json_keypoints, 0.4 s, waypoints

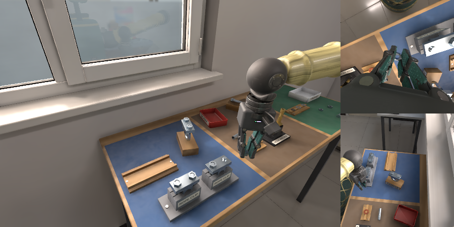R 537 -138 93, -1 0 -100, 48 88 0, 15. Camera 238 228 465, 80 -31 -51, -36 -93 -1
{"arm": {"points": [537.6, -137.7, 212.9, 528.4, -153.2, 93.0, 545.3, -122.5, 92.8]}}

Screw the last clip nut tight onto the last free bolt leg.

{"arm": {"points": [530.3, -100.2, 240.7, 534.9, -113.6, 120.7, 523.4, -86.9, 120.8]}}
